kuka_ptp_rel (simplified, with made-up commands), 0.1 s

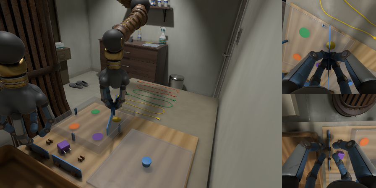R joints 107 31 -112 121 30 -106 -27, 451 -356 94, 0 0 -100, 72 70 0, 40, tips 0 -30 179, 29 0 179, 0 29 179, -29 0 179. L joints 18 68 -109 93 65 -74 -25, 579 -59 97, 1 0 -100, 30 95 0, 3, tips 0 11 177, 11 -1 177, 1 -11 177, -10 1 177. Torso joints 513. Base. Camera 950 -591 483, -37 81 -45, 89 44 7

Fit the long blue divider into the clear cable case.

R: PTP_REL {A1 0.00, A2 0.00, A3 -0.03, A4 -0.06, A5 -0.02, A6 0.05, A7 -0.01}
R: GRIP(39.9)
L: PTP_REL {A1 -0.44, A2 0.38, A3 -1.13, A4 1.63, A5 -0.12, A6 0.34, A7 -4.41}
L: GRIP(0.0)
